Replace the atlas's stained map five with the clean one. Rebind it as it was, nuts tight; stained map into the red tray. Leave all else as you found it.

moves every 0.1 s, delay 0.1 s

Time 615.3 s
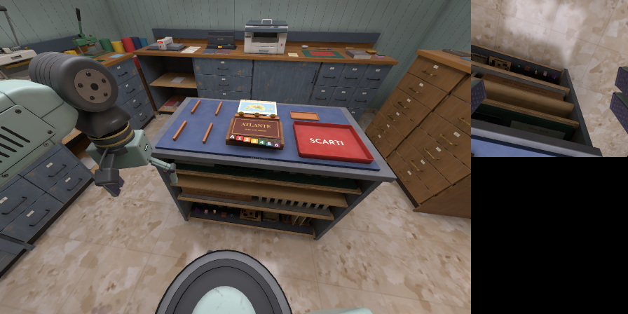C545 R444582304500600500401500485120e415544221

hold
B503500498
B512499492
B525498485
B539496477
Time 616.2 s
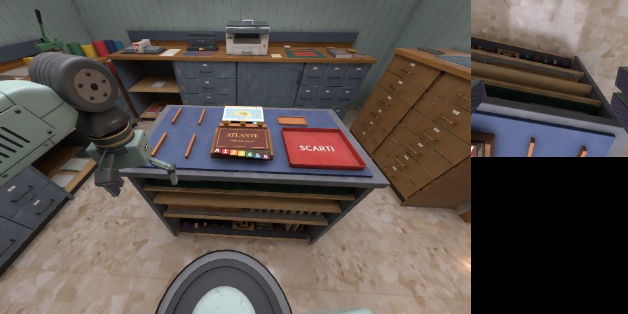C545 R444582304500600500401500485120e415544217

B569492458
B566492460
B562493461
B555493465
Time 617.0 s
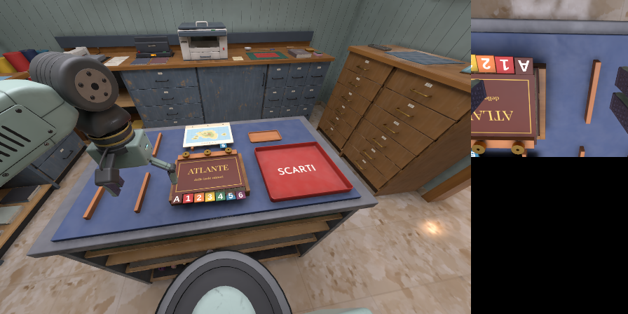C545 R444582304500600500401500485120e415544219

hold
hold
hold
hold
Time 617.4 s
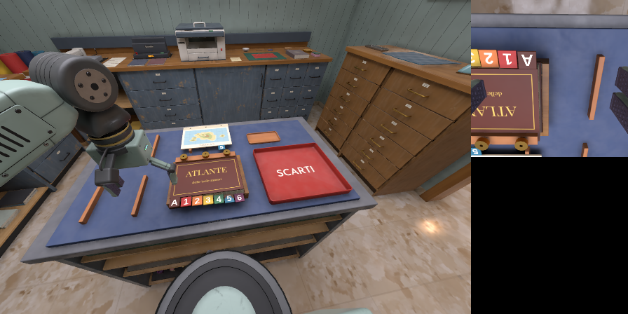C545 R444582304500600500401500485120e415544221

hold
hold
R501501509500503500460
R503502520500506500460
R505504533500508500460
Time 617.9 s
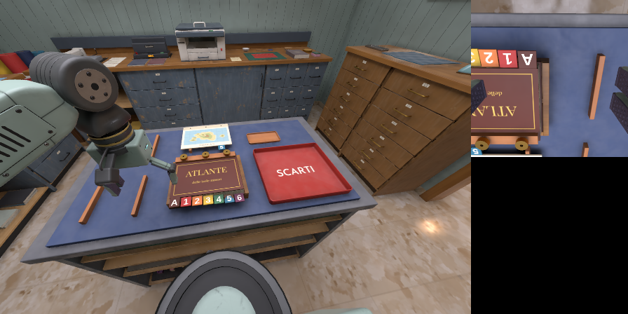C545 R444582305500600500401500486120e415544223

R507505543500509500460e495494544
R508506549500509500460
R508507552500508500460
R509508553501508500460
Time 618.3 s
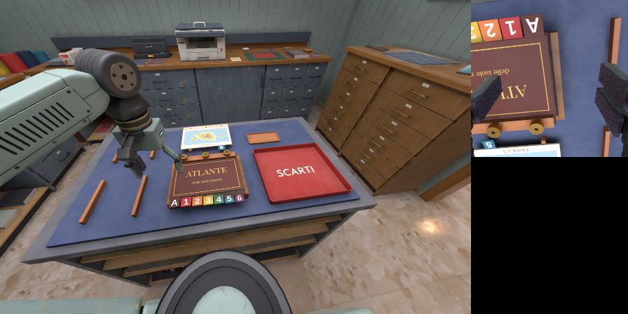C545 R447584321500600500400500498091e413543240

R508509552501508500460
R507510544501508501463e506501541
R506512537501508500500
R504514525501507500500
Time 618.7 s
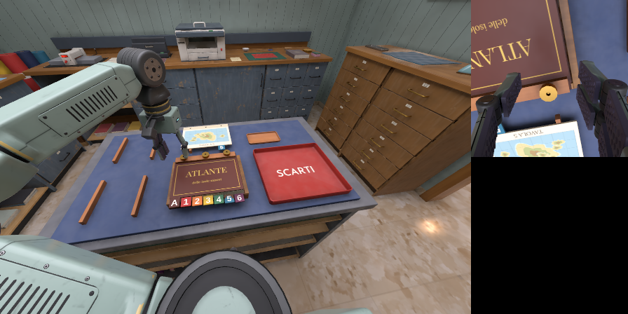C545 R450588341500600499400501509054e414543260

R502514516501506500500
R501509508
R501503503
hold
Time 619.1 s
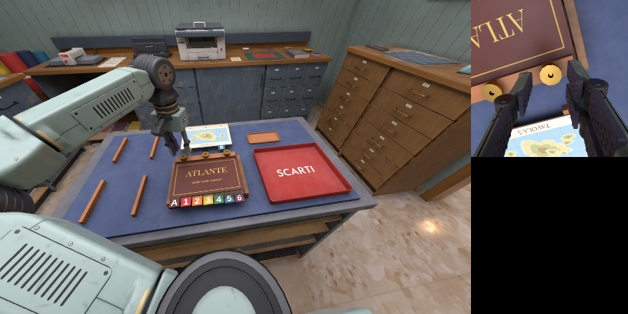C545 R452593349500600500402500518036e415546268

hold
R499506501500503500500
R499512501500505500500
R500515502500506500500
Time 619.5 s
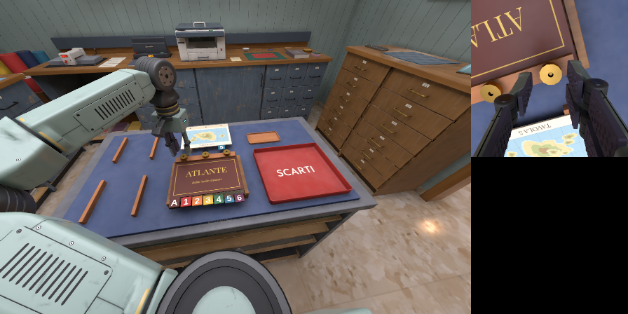C545 R452594349500600500402500520036e415546268

R500513501500505500500
R500511501500504500500
R499509500500501500479
R500506500
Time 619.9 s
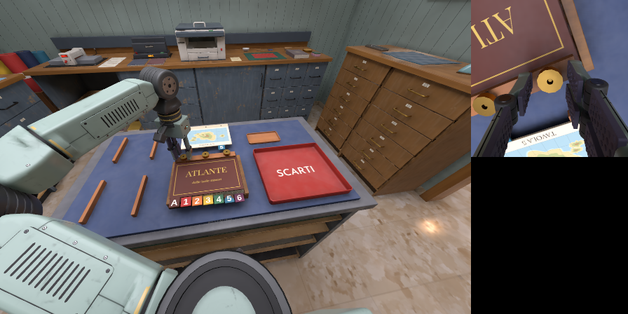C545 R452599350500600500403500526036e414550268

R500502500500500500500
hold
hold
hold
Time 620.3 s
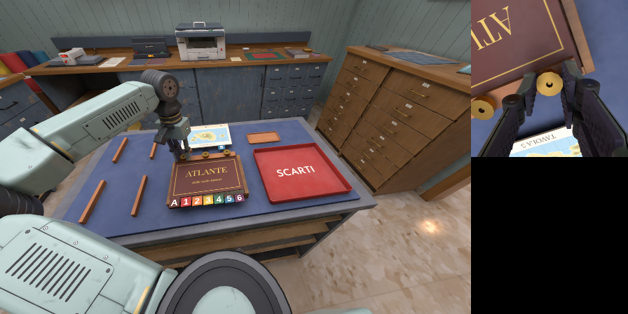C545 R451600350500600500403500526025e414551268

hold
hold
R500499500500496500500
R500499500500475500500
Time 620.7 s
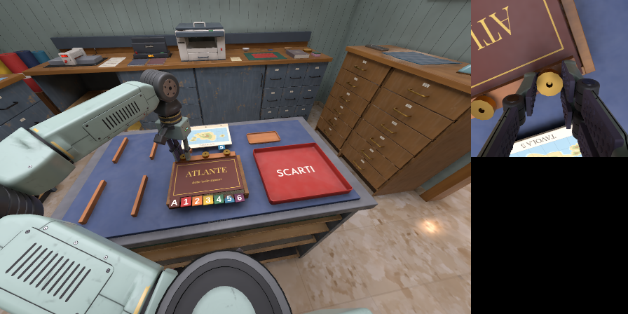C545 R451600350500600500403500526024e414551268

R500499500500452500500
R500499500500439500500e502492498
R500499500500437500500
R500499500500437500500e501498500
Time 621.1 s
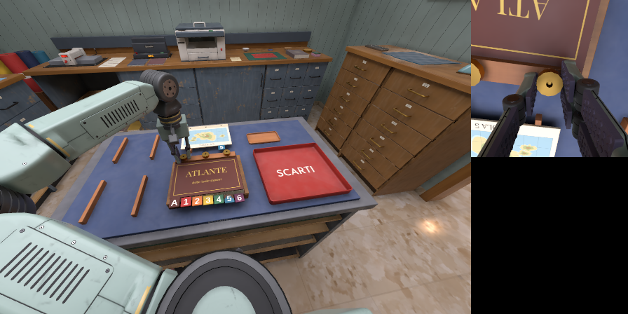C545 R451601350500600500408500462024e414548267

R500499500500436500500e501498500
R500499501500436501500e499504502
R500499501500437501500e501499501
R500499501500438500500e500502502
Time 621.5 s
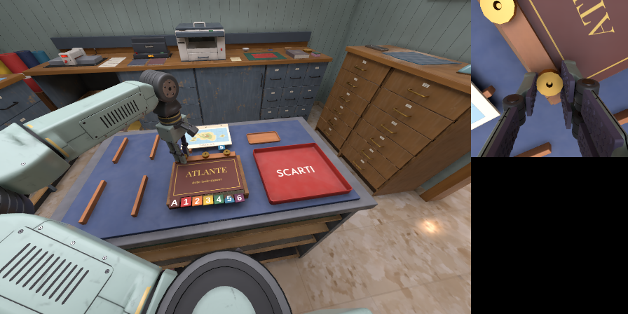C545 R451601350500600500472501404024e414547267

R500499500500436500500e501498500
R500499500500437500500e501498501
R500499500499437500500e501498501
R500499500499437500500e500500501
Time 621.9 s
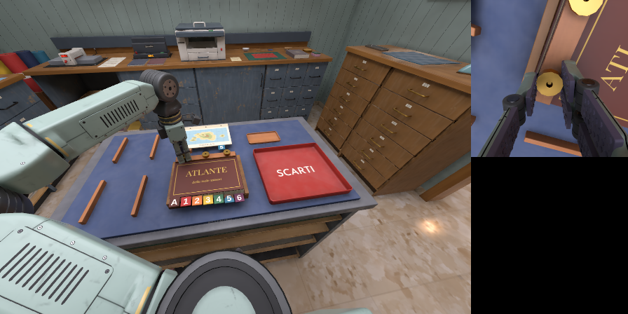C545 R451600350500600501557501418024e415547267

R500499500499437500500e500501501
R500499500499436500500e502496500
R499499500499436500500e500500501
R499499500500436500500e501498500
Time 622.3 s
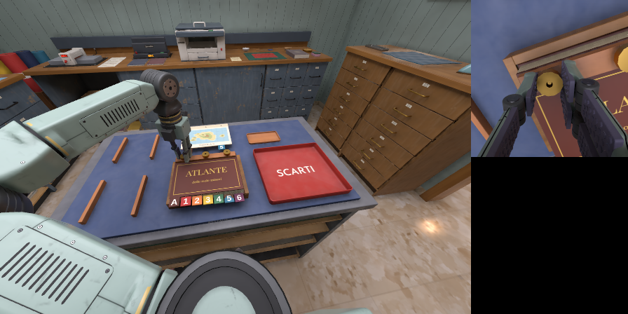C545 R451600350500600500600500493024e415546267

R499499500500437500500e499503501
R500499499500436500500e501499501
R500499500499437500500e499502501
R500499499499438500500e502495500
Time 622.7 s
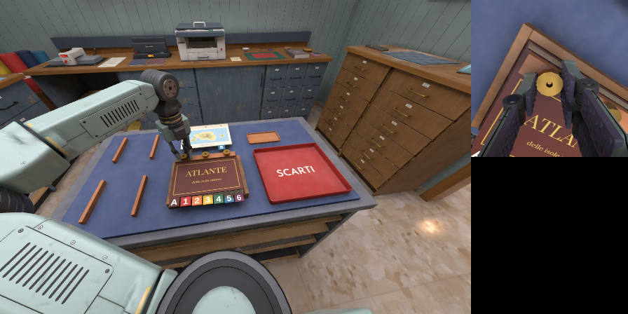C545 R451600350500600500568500573024e415547267

R500499499499436500500e500501501
R500499499499436500500e501498500
R500499500499436500500e499503502
R500499500499437500500e501498501
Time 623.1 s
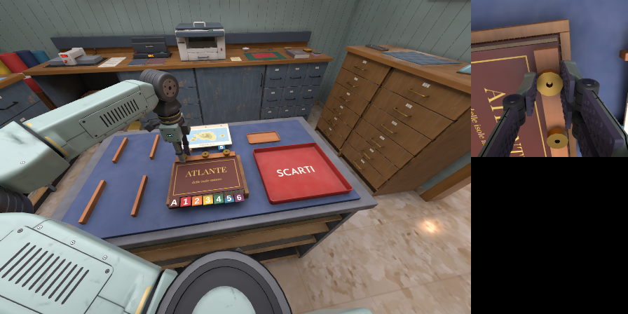C545 R451600349500600500486500599024e415547267

R501499500499441500500
R501499500499461500500
hold
R500499499499497500500
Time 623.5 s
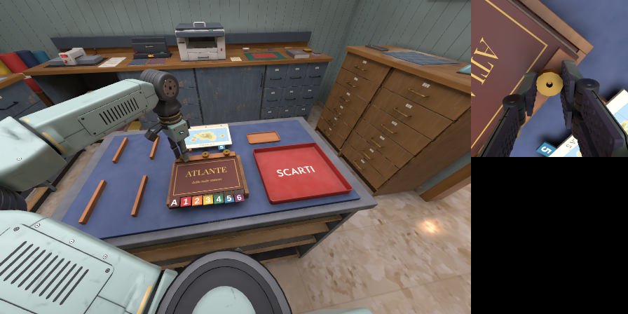C545 R451600350500600500427500569024e416544266

hold
hold
R501499500500500500510
R501499500500500500509
hold
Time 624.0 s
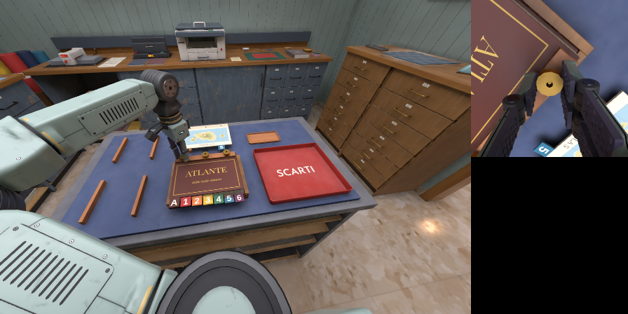C545 R451600350500600500427500568026e416543266

hold
R499501500499504500500
R499501500499525500500
R500500500500548500500e493519504
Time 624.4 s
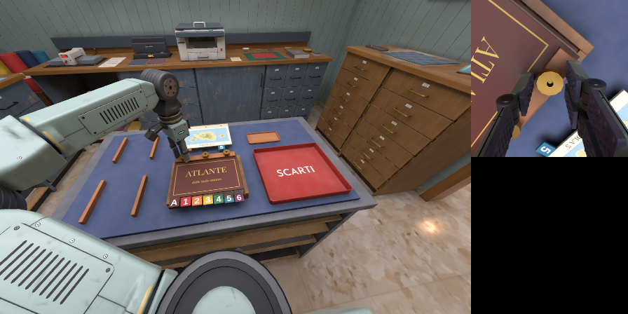C545 R451600350500600500430500572033e416543267

R500500500500561500500
R500500500500564500500
R500500500500564500500
R500500500500564500500
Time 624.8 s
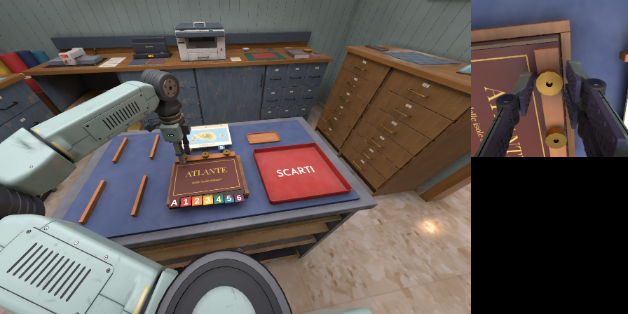C545 R451600350500600500507500600033e413551269

R500501499500565500500e497513503
R500500500500565500500e499505501
R500500500500564500500e500502501
R500500501500563500500e501496499
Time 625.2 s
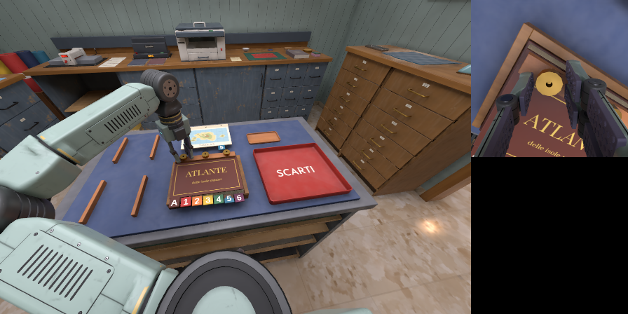C545 R451600349500600500583500556033e412556270

R500500501500563500500
R499500500500564500500e500498499
R500500500500563500500e500499499
R500500500500563500500
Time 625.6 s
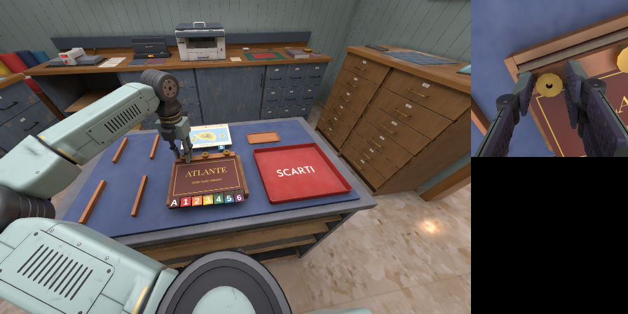C545 R451600350500600500596501470033e412556270

R500500500499564500500e500499499
R500500501500563500500
R500499500500564500500e500498499
R501500500500564499500e500499499
